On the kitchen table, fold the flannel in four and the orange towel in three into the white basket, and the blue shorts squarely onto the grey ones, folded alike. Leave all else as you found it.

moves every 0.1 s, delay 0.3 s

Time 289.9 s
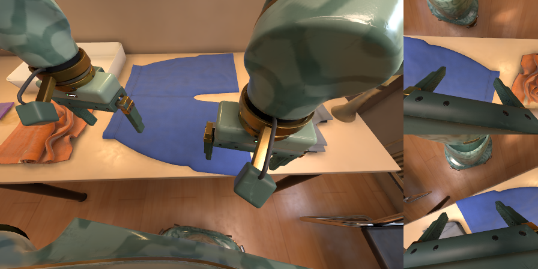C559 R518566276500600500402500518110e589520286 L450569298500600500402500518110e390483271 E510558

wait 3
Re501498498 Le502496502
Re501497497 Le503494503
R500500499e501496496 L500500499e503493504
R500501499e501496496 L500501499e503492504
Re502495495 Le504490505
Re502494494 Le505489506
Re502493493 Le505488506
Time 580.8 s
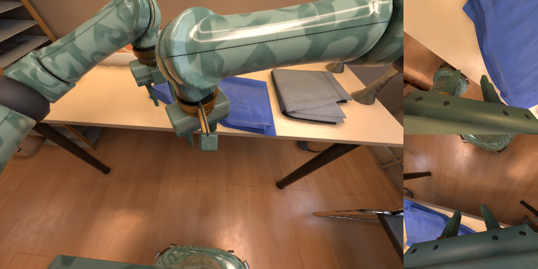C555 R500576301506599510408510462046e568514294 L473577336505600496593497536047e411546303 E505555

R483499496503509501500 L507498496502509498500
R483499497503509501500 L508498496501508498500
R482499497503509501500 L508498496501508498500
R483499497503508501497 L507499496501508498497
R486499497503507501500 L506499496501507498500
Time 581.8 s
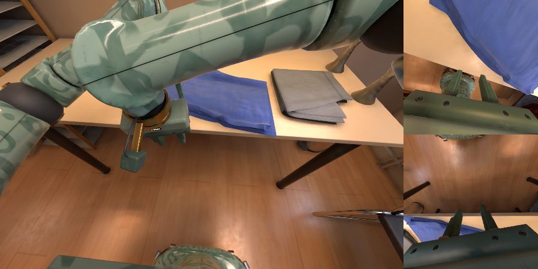C555 R482575299508598520401510493040e549506291 L480576333511599498599489507040e414550303 E505555

hold
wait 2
B501501499
B503503498
B504505498
B506507497
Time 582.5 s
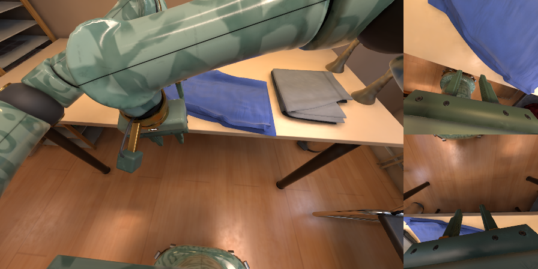C555 R482575299508598520401509493040e548506291 L480576333511599498599489506040e414550303 E505555

B507508496
L500499500 B509509495
B510511495
B511513494
B512514493
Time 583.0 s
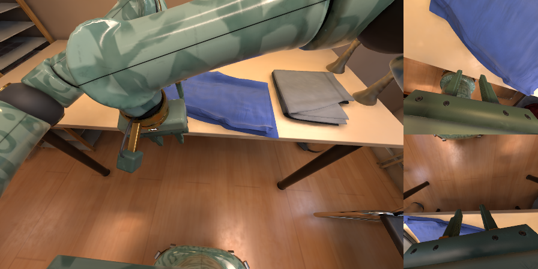C555 R482575299508598520401509493040e548506291 L480576333511599498599489506040e415550303 E505555

B513515493
B515516492
B516517491
B516518491
B517518491
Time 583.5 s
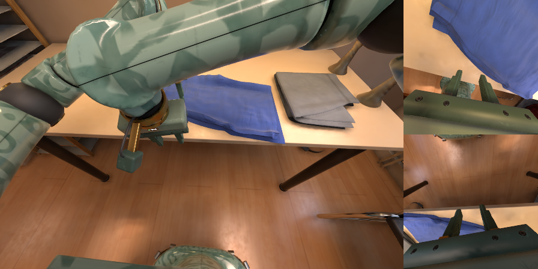C555 R482575299508598520401509493040e549506290 L480576333511599498599489506040e415550302 E505555

B518519490
B518520490
B518521490
B519521490
B520521489
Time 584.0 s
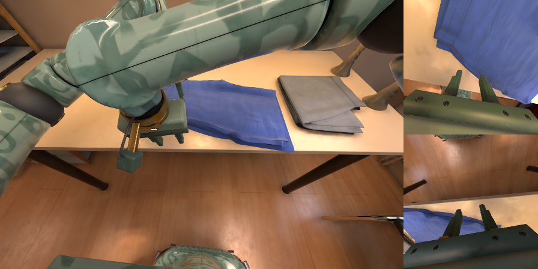C555 R482575299508598520401509493040e549506290 L480576333511599498599489506040e415550302 E505555

B520522489
B520522489
B519521489
B519521490
B519521490
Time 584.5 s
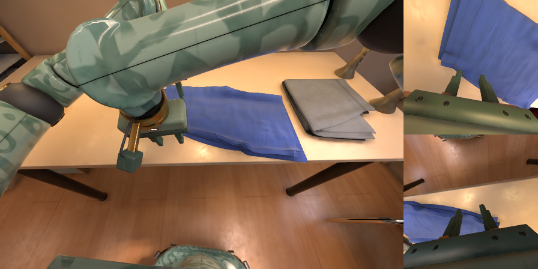C555 R482575299508598520401509493040e549506290 L480576333511599498599490506040e415550302 E505555

B519520490
B518519490
B517519490
B516518491
B515517492
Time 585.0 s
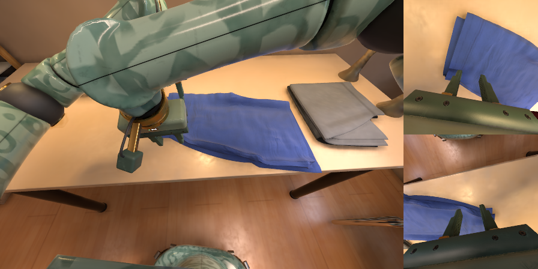C555 R482575299508598520401509493040e549506290 L480576333511599498599489506040e415550302 E505555

B515516492
B514515492
B512514493
B511513494
B510511495
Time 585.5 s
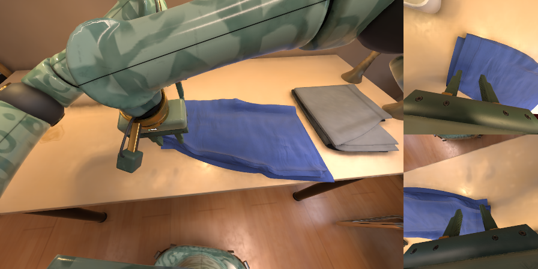C555 R482575299508598520401509493040e549506290 L480576333511599498599489506040e415550302 E505555

B509510495
B507508496
B506506497
B505505498
B503504498
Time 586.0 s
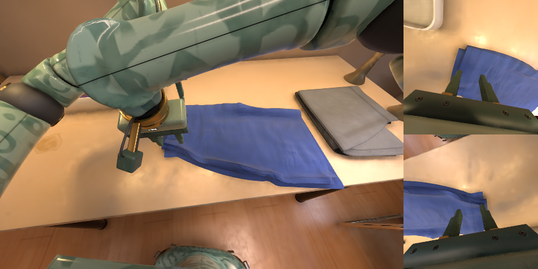C555 R482575299508598520401509493040e548506290 L480576333511599498599489506040e415550302 E505555

hold
hold
hold
hold
R499500500
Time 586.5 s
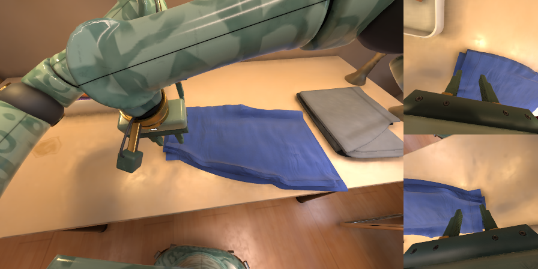C555 R482575299508598520401509493040e548506291 L480576333511599498599489506040e415550303 E505555

R498501503 L498501503
R496503508499500500504 L496504506499500500504
R494506513498500500500 L495507509499501500500
R492509515497500500500 L494509511499501500500
R492510513497499499500 L494511509499501500500
R493511510498499499504 L495512507499501499503
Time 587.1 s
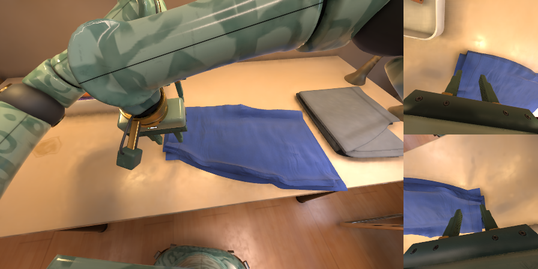C555 R481576300508598519401509493044e547508291 L479577335511599497599490506044e415551303 E505555

R495513506498500500500 L497512504
R496515502 L498512501
R497516500 L498514498
R497517499500500500500 L498514496501500501500
R499516496 L499513495
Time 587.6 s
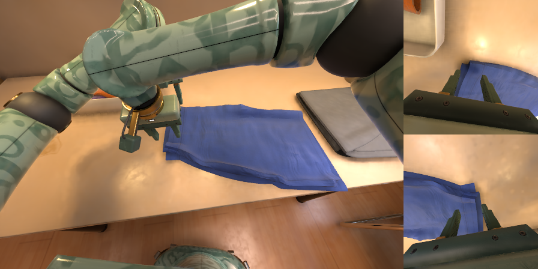C555 R477582307509599514401510492048e543514293 L477583339512599495599489505047e415555302 E505555

R501513492 L500511494
R501509490 L500508494
R501505490 L500505495
R501502493
hold
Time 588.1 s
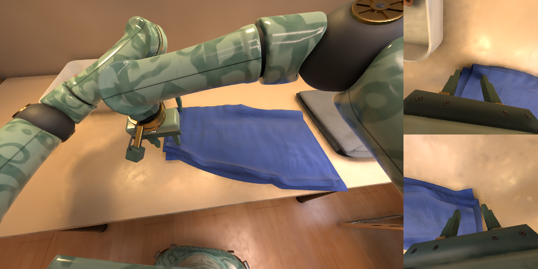C555 R477591305509599513401510492048e542520294 L476590338511599496599489505047e414561300 E505555

hold
hold
R500500500 L500500500
R500502500 L500502500
R500503499 L500503499
R500502499 L500503499
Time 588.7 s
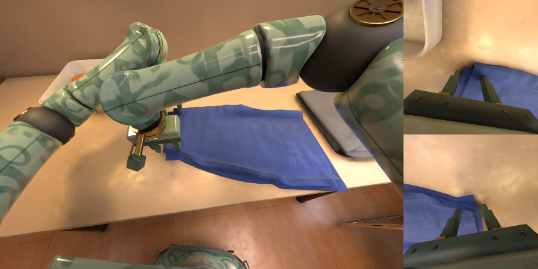C555 R477592303509599514401510492048e542520294 L476592337511599496599489505047e414562299 E505555

R500502499 L500502499
R500502499 L500503499
R500502500
hold
L500500500
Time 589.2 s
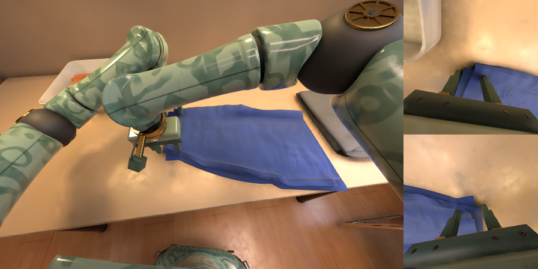C555 R477594303509599513401510492048e542521294 L476594337511599496599489505047e414563299 E505555

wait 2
R500500499
R500501499 L500501500
R500502499 L500502500
R500502500
R500502500 L500501499
hold
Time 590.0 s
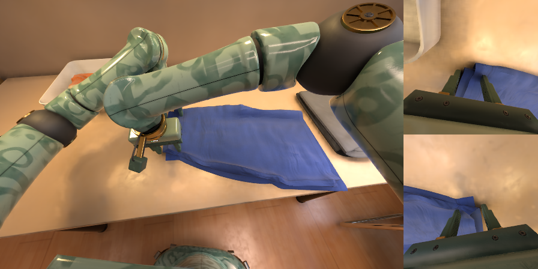C555 R477594303509599513401510492048e542521294 L476594337511599496599489505047e414564299 E505555

hold
hold
R500501499
L500502500
R500501499
R500502500
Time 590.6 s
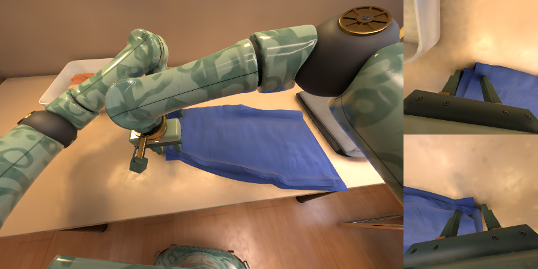C555 R477595303509599514401510492048e542522294 L476595337511599496599489505047e414564299 E505555

hold
hold
R501502500500500500495 L500503500500500500496
R502502500 L501503500501500499500
R503502500500500499493 L503502500501500498494
R503502500500500498500 L504503500500500497500
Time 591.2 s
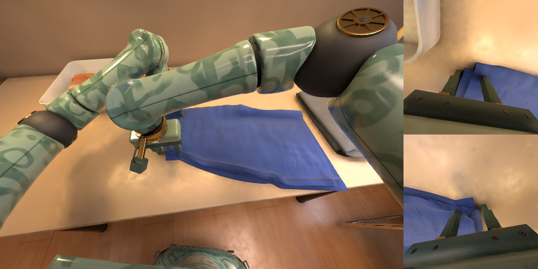C555 R477596303509599514401510492048e541522294 L476595337511599496599489505047e414564299 E505555

R503502500500500498496 L504503500500500497496
R504502500500500498500 L504503500
R503503500500500498495 L504503500500501497494
R504503500500500498500 L505502500500501496500
R504503500500500497495 L505502500501500496495
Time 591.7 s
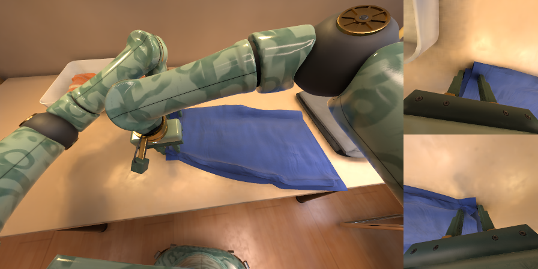C555 R478596303512598514401513492033e541522294 L477595337514599497599487505034e414566298 E505555

R505503500500500497500 L505503500501500497500
R504502501500500497494 L504502500500501497494
R505503501500500497500 L505502500500501497500
R504503500500500497494 L504502500500500497495
R504502500 L504503500501500497500
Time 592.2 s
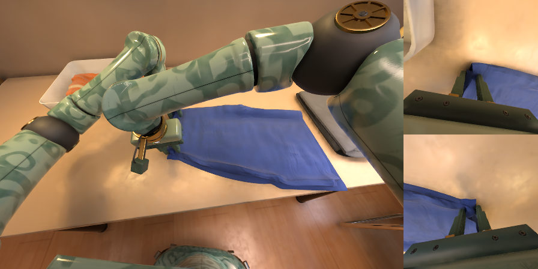C555 R479596303516598514402517492025e540521294 L478595337518598498598482505025e414567297 E505555

R504502500500500498493 L503503500501500498493
R503503500500500499493 L503502500500500499493
R501503500500500500495
R501503500500500500495
hold
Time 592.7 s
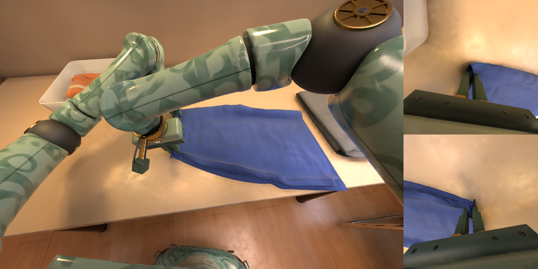C555 R481595303520597515403521492009e539520293 L480594337523597498597477504009e414569297 E505555

L500503500
R501502499
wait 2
R500503499
hold
L500502500
hold
L501503500
hold
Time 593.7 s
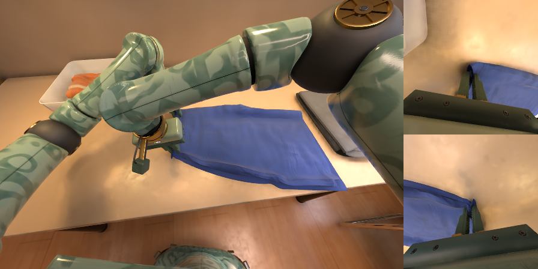C555 R481595304521597515403522492008e538519293 L480594337524597498597477504009e414569296 E505555

L500503500
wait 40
R501497499499501501500 L501498500500500502500
R502490499499501502500 L502491500499500503500
R504482498499500504500 L504483500499500505500
R505477498499500506500 L505476499499500506500
R508474498499500507500 L507473498499500507500
R509474498498500508500 L509473499499500508500
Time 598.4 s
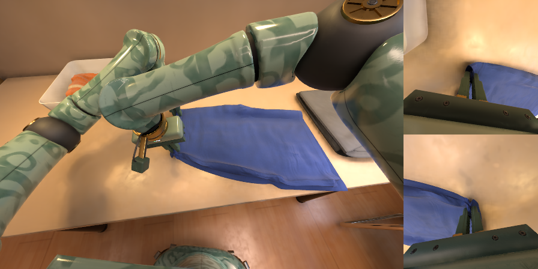C555 R482593303520597514402521492006e540518293 L480593337522598497598479504007e415567297 E505555

R510474499498500508500 L511474499499500508500
R512475499499501508500 L513475499499500508500
R513476499499501508500 L514475499499500508500
R514477498499500508500 L515476499499500508500e522462508
R515478498498500508500 L516477498499500508500e523463505
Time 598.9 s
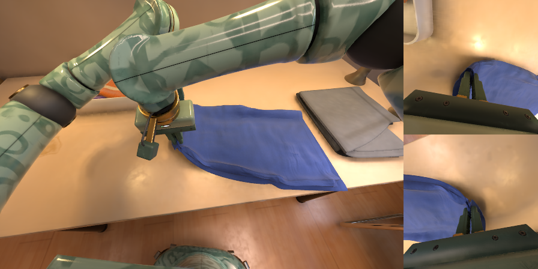C555 R485580303506599512401507492005e553511293 L484580336508600496600492505007e420550305 E505555

R516478499498500508500 L516478498499501508500e526464503
R517479499499500508500 L518479499499501508500e529465500
R518481499499500508500 L518480499499500507500e530469498
R516485499499500506500 L516484499500500505500e526477497
R511490499499500504500 L511489499500500504500e518484496
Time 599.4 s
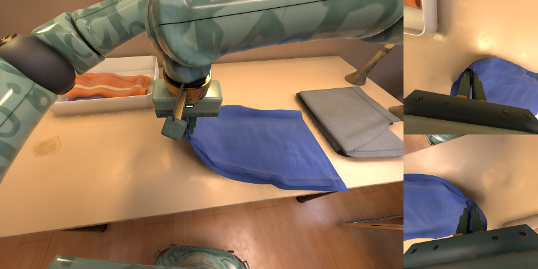C555 R493568302491599511401492492005e570508291 L492567336492600494600508505007e433531308 E505555

R505495499 L505494499
hold
R500499500
hold
R500499499
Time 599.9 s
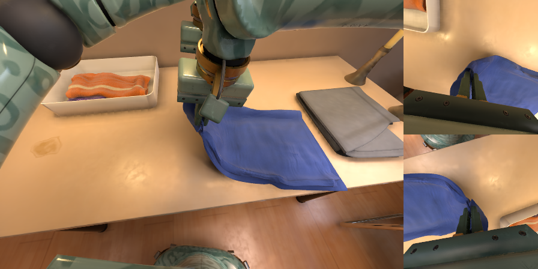C555 R500561302481598509402482493005e582508289 L499560336483598493598517505007e444519307 E505555

hold
B501498500
B502490500
R500500499500500501500 B505479500
R502499499 B508469501
B510459501
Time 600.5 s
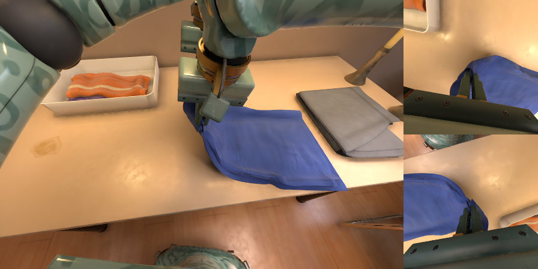C555 R500561302482598509402483493005e582508289 L499560336483598493598517505007e444519307 E505555

R501500500 B512451501
B514444501
B515439501
B516436501
B516435501
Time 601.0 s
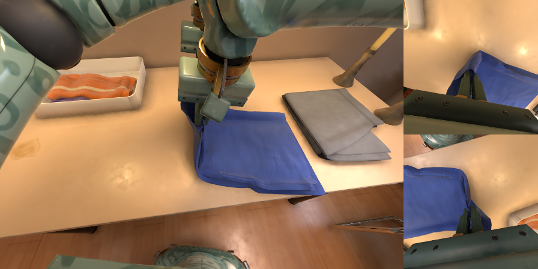C555 R500561302481598509402482493005e583508289 L499561336483598493598517505007e445520307 E505555

B516435501
B515438501
B514442501
B513449501
B511456501
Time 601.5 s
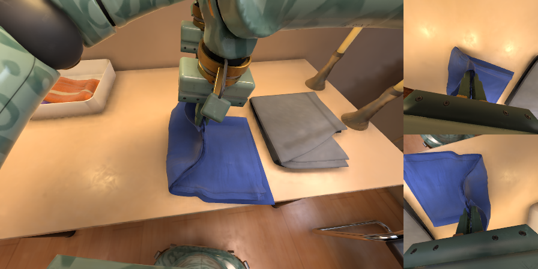C555 R500561302481598509402482493005e582508289 L499561336483598493598517505007e444519307 E505555

B509465500
B506475500
B503487500
hold
hold
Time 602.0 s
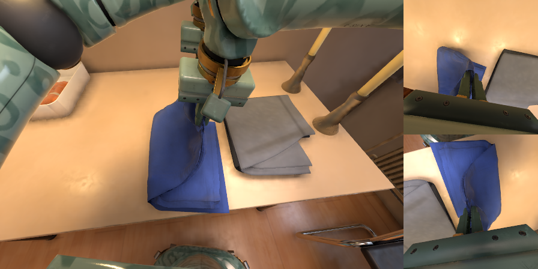C555 R500561302481598509402482493005e582508289 L499561336483598493598518505007e444519307 E505555

hold
hold
hold
hold
R502503499500500501500 L503502499500500501500
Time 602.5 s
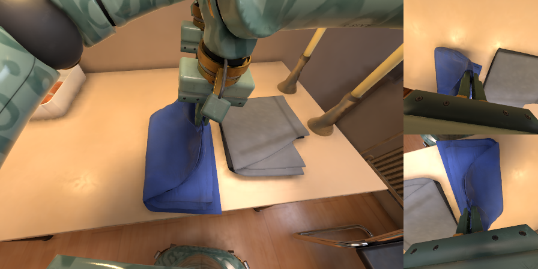C555 R500561302481598509402482493005e583508289 L499561336483598493598517505007e444519307 E505555

R506507498500500503500 L506507498500500503500
R509511497500500506500 L510512498499501505500
R511514497500500507500 L513515497499501507500
R512516497499500507500 L513517497499501507500
R512517497499501507500 L512517497499501507500
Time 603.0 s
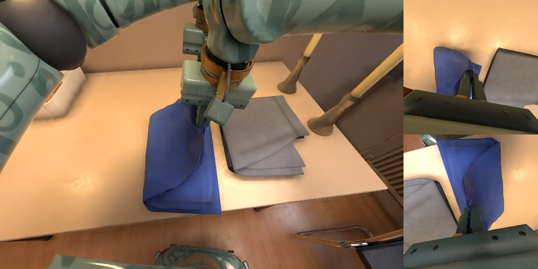C555 R501563302479597509402480493005e585510289 L500562336481598493598519505007e446520307 E505555

R511517497499501507500 L512517496500500507500
R511517496499500508500 L512517496500500507500
R511517496499500508500 L511518496499500507500
R510518497499500508500 L511519496499500507500
R509518497499500508500 L510519497500500507500
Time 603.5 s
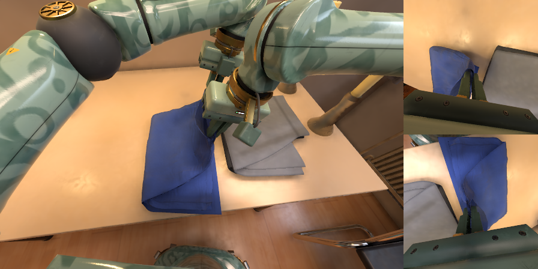C555 R507572301467594509406467494005e597522286 L506571334469595491595532503007e459524305 E505555

R508518498500500508500 L508518498500500506500
R506515498500500507500 L506516498499501505500
R504510499500500505500 L504511498499500504500
R502505499 L501505499500500502500
L500501499
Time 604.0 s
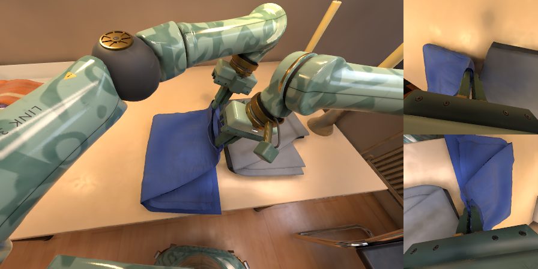C555 R513582299453588507412454494005e609536279 L512581333457590490590544503007e474530300 E505555

hold
hold
hold
hold
hold
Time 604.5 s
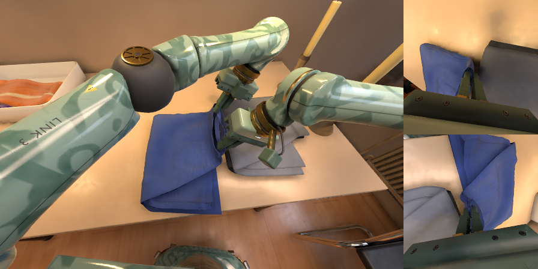C555 R514585299450586507414450494005e611540277 L513584333454588490588547502007e478533298 E505555

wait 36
R502498500500500498510 L502498499500500498507
R504496500500500495522 L504496499501500496521
R508497501500500491500 L507496500501500494500
R512498501501500489505 L511497500501500492504
R516499501501500490500 L515499500501499491500
R517500501501500490500 L518500500502499490500
R519501502501500490500 L519500500502500490500
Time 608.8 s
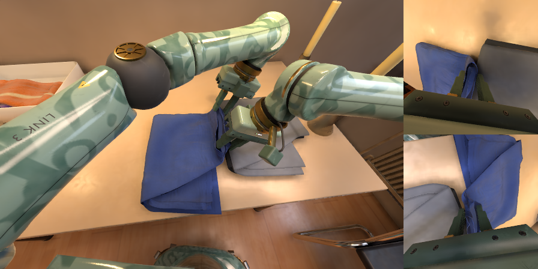C555 R517584299458590507409458494032e610537278 L516583333460591490591540502032e476532299 E505555

R519500502501500490500 L519500501501500490500
R518500502501500490500 L518500501501500490500
R516500501501500490500 L516500501502500491500
R511498500501500491500 L511498501502500492500
R507495499501500493503 L508494500501500493503
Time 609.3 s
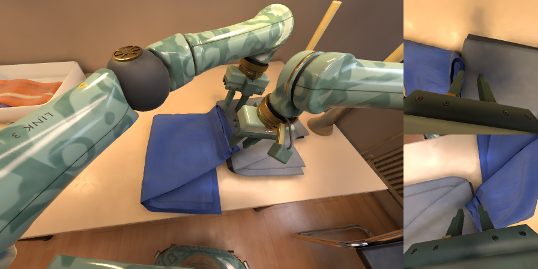C555 R526584300475596509403475494032e610530278 L525584333477597492597523503032e476533299 E505555

R505489498501500494500 L505487500500500494500
R504483496501500495500 L503482500501500495500
R502482495501500496500 L501482500501500496500
R500485494500500497500 L500484499500500496500
R498488494500500497500 L498487499500500497500
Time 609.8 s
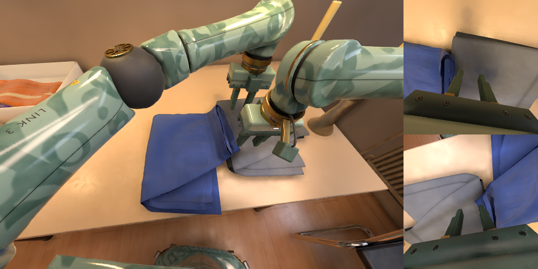C555 R531581300488599511401489493035e608524278 L530580333490599494599510503035e473533300 E505555

R495489494500500497503 L494488499500500498503
R492490493 L491489498500500498500
R490491493500500498500 L489490498500500498503
R487492492 L487491498501500498500
R484492491500500498500 L484492497
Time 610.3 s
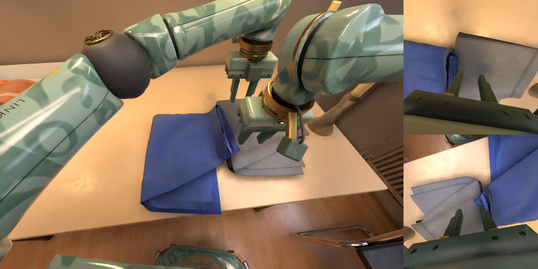C555 R530574298494599511400495493038e605515279 L529573333496600494600505503038e468530303 E505555

R481494490500500498500 L481494496500500498500
R480495491 L479495496
R483497492500500499500 L482497497500500499500
R488498493500499499500e484497506 L487498498500500499500
R493499496 L493499498
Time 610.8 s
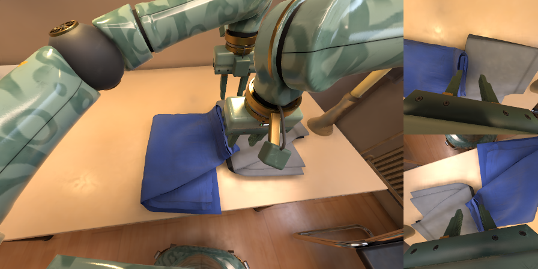C555 R522570293497599512400498493038e596508282 L521570332499600495600501503039e456528306 E505555

R498500499500500500500 L497499499
hold
hold
R493499497500500500503 L494500499500500500503
R486500494499500499505 L486500498500499499504
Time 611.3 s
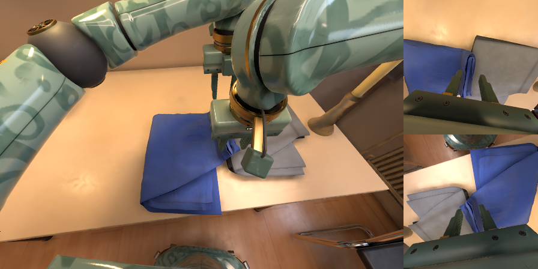C555 R517569291498599512400499493038e590506284 L516569331501600495600500503039e449528308 E505555

R477500491498500498500 L476500497
R472501489498500498500 L471500497501499499500
R470501489498500499500 L469501496501499499500
R471502489498500499504 L469501496501499499505
R471502490498500498500e466500506 L469502496500499499500
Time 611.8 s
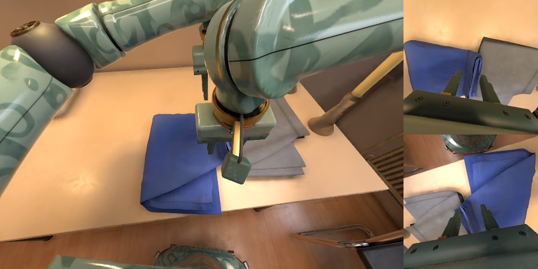C555 R510569289500600510400501493043e584504286 L508569330502600495600499504043e442529308 E505555

R471503490498500498500 L469503496500499499500
R471504490498500499500 L469503496500499499500
R472504491498500499503 L469504496500499499503
R472504492498500499500 L468504496500499499500
R470505492498500499500 L467505495501499499500
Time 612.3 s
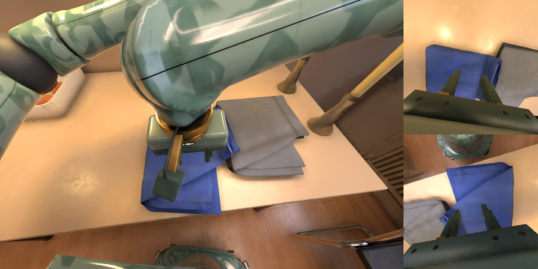C555 R495571284504600506400504493047e565503290 L492571329504600497600496506048e424532307 E505555

R468506491498500498500 L465506495
R467507491498500498500 L463507495500500499500
R469509493498500499500 L465509495
R474512494498500499503e473515498 L471512496500500499503
R483515496 L481515497
